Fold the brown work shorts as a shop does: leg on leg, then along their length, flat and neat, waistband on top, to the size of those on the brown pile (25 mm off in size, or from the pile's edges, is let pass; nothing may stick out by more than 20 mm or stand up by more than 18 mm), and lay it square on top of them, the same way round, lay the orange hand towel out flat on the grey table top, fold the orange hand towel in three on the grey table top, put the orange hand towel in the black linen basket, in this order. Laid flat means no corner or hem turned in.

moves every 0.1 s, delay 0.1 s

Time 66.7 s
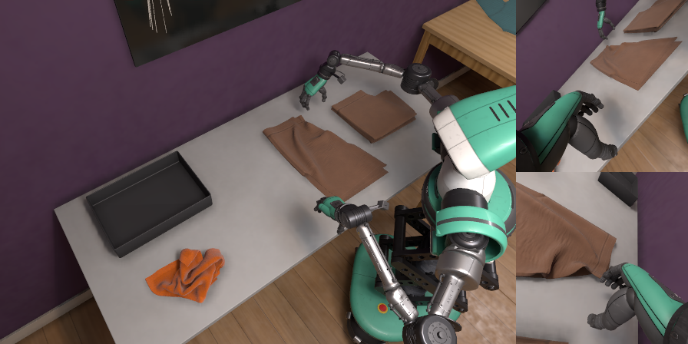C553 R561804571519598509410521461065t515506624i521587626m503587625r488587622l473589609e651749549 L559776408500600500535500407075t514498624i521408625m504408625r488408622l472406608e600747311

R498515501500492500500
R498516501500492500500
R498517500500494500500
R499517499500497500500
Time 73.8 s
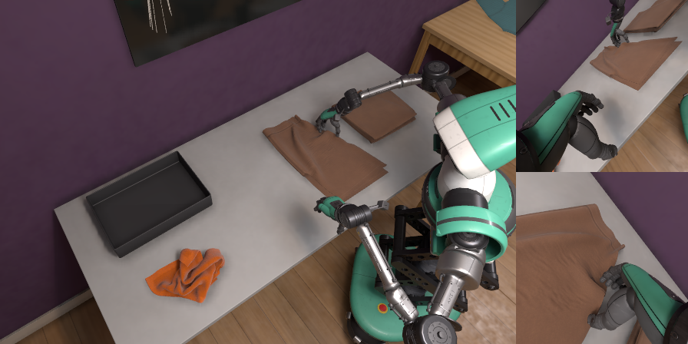C553 R575816540517598488419520555066t515506624i521587626m504587625r488587622l473589609e670749552 L559776408500600500535500407075t514498624i521408625m504408625r488408622l472406608e601746311

R507500491500500499500
R507500490
R507500490
R507499490
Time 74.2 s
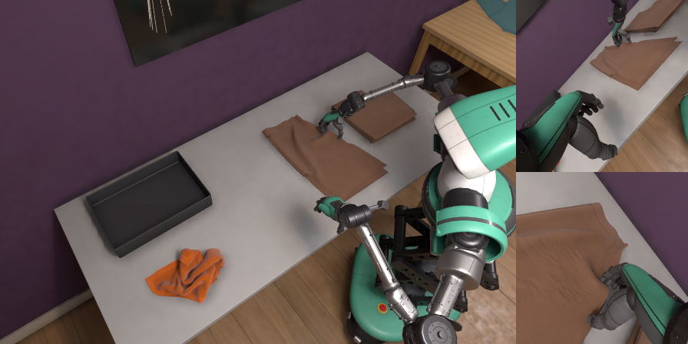C553 R578816536517598488419521555066t515506624i521587625m503587625r488587622l473589609e672748552 L559776408500600500535500406075t514498624i521408625m504408625r488408622l472406608e601746311

R507499491
R507500491
R507501491i500499500
R507500491
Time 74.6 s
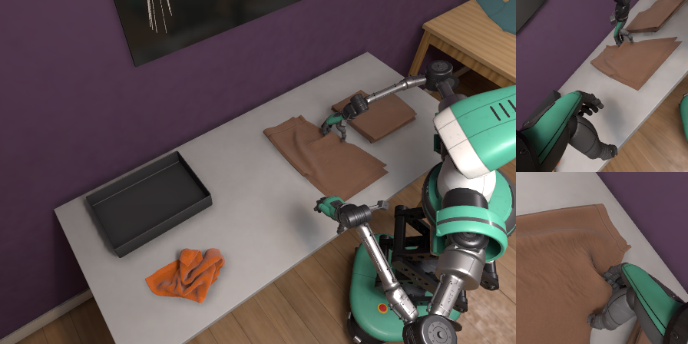C553 R581816532517598489419521555066t515506624i521588625m504587625r488587622l473589609e673748552 L559776408500600500535500406075t514498624i521408625m504408625r488408622l472406608e601746311

R507500491
R507500492i500498500
R507500492
R506500493
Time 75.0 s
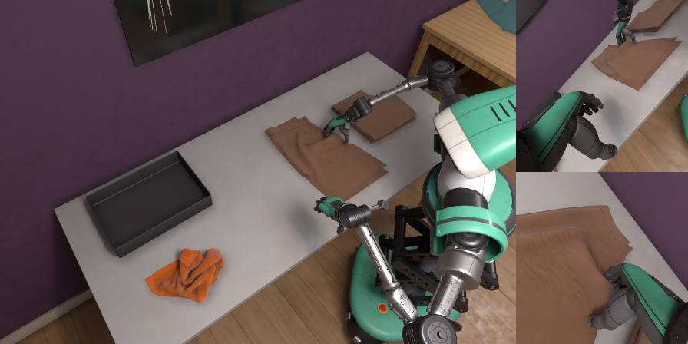C553 R583816529517598488419521555066t515506624i521587625m503587625r488587622l473589609e674748552 L559776408500600500535500406075t514498624i521408625m504408625r488408622l472406608e601746311

R505500494
R504500496m501499500
R502500498
hold
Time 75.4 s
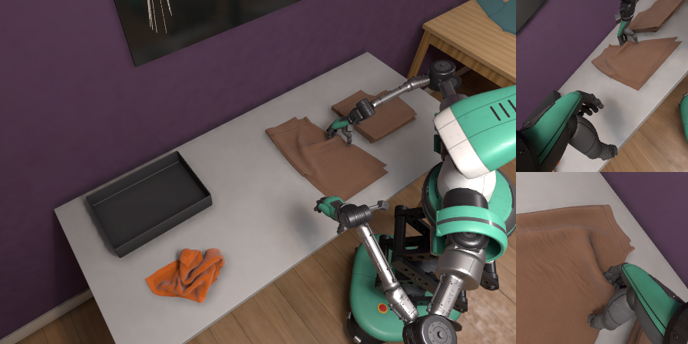C553 R586816526517598488419521555066t515506624i521586625m504587625r488587622l473589609e676748552 L559776408500600500535500406075t514498624i521408625m504408625r488408622l472406608e601746311

Ri501500500
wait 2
R498499503t500503500i500497500m500497500r500498500l500499500 L503500506500502500500t501497500i500502500m500503500r500502500l500502501
R495499507t500505500i499495500m500495500r500495500l500497500 L505500512500504500500t501491500i500508500m500508500r500508500l500508502
R493498510i499495500m500495500l500497500 L507501517500505500500t500488500i500512500m500512500r500511500l500511501
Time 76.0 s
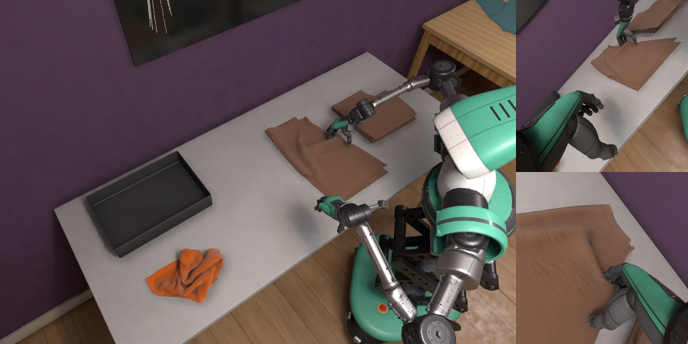C553 R585816527517598488419521555062t515508624i522585625m504585625r488586622l473588609e675748552 L559776409500600500534500406072t515497624i521409625m504409625r488409622l472408608e600746311

R493498510t500504500i500495500m500495500r500495500l500496500 L508501518500505500500t500488500i500511500m500512500r500511500l500512500e486500511
R493497510t501500500i500499500m499500500r500495500l500495500 L509501519500506500500t500489500i500512500m500512500r500512500l500511500
R494496510t501509500i500495500m500498500r500494500l500493500 L509500519500507500500t500491500i500505500m500505500r500505500l500505500
R494494510500499501500t500501500i500499500m500499500r500499500l500500499 L510501521500507500500t500498500i500505500m500505500r500505500l500505500
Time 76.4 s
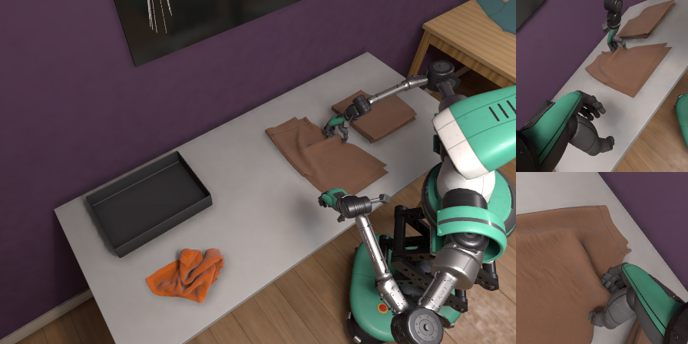C553 R582815532518598488419521555053t515513625i521580625m504581625r488579622l473581610e674748552 L563777418500600500525500403041t515481624i521425626m504425625r488425622l473424609e593747317

R494493509501498501500t500505500i500497500m500498500r500498500l500498500 L511502522500507500500t500498500i500504500m500503500r500503500
R494490508501497501500t499499500i500501500r500502500l500502500 L512502524500507500500t500498500i500503500m500502500l500502500
R495487506501495502500 L512502524500508500500t501486498i500507499m500504499
R495484506501493503500 L513503525500508500500t500499500i500502500m500501500
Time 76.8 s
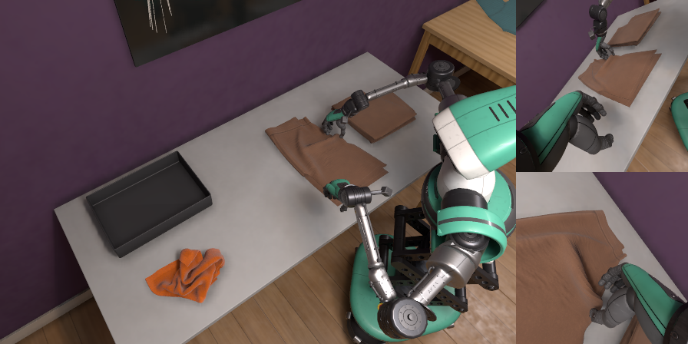C553 R579811535516598490416519551049t515515625i521578625m504579625r488579622l473581609e674748552 L568778427500600500514500401032t515476624i521429625m504428625r488428622l473426609e586749324

R496483506501493503500t500499500 L514504525501509500500t500501500i500499500
R496484506502493503500 L515504526501509500500
R495486505502493502500 L515505526500509500500e485501523
R493490506501492502500 L515505527500509500500
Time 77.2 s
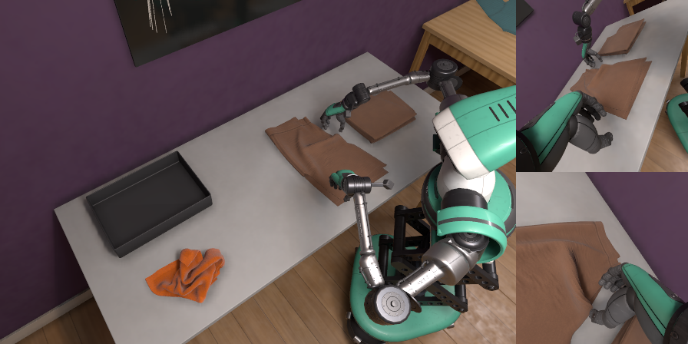C553 R577805538513599494411515543049t515515625i521579625m504579625r488580622l473581609e676746552 L574780438500600500501500400033t515477624i521429625m504429625r488428622l473426609e579751333

R493494507500492502500 L515505527501509500500
R493498508500492502500 L517506527501510500500
R492498508500492502500 L517506527500510500500
R491497509500492502500 L518506527500510500500
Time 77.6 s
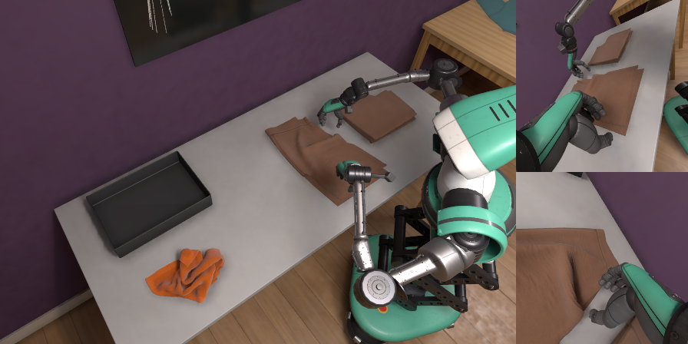C553 R575804541512599495407513533049t515515625i521579625m504579625r488580622l473581609e676746552 L579782448500600500489500401033t515477624i521428625m504429625r488428622l473426609e575752342

R491497509501492502500 L518507527500510500500
R490497508501491502500 L518507526501510500500
R490498508500491502500 L518507526501510500500
R490498509500491502500 L519508525501510500500e495502529
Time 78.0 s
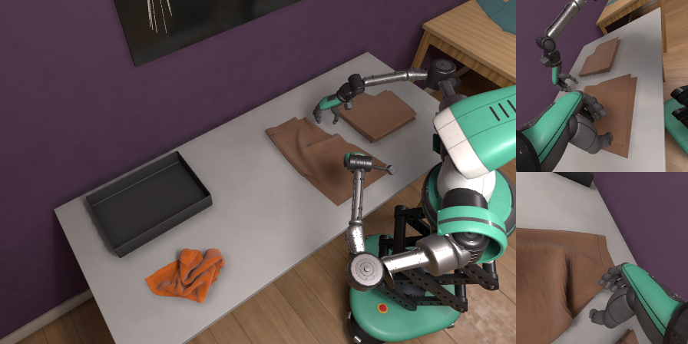C553 R570803545510599497403510520049t515515625i521579625m504579625r488580622l473581609e674747552 L587785461500600500473500404033t515477624i521428625m504429625r488428622l473426609e570755357

R490498509500492502500 L520508525500510500500
R489498509500492502500 L520507525500510501500
R490498509500492502500e492497501 L521508524500510501500
R490498508500491502500e492498500 L522508525500509500500
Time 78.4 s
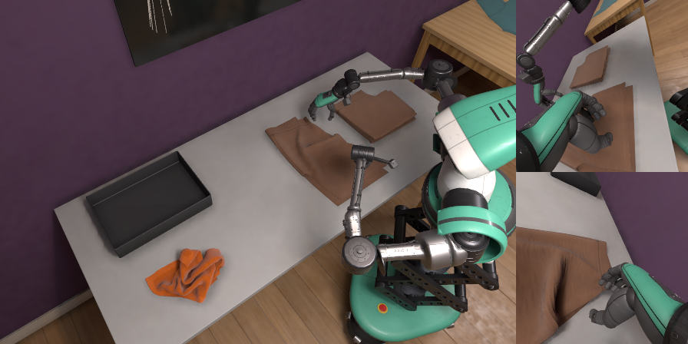C553 R566802549508600498401508508049t515515625i521579625m504579625r488580622l473581609e671747552 L596789471500600499459499409033t515477624i521428625m504429625r488428622l473426609e569756370

R489498508501491502500 L523508525500508500500
R490500508501492501500 L524507526500508501500
R491499508500492501500 L525509527499508501500
R491498507500492502500 L526510527499508501500
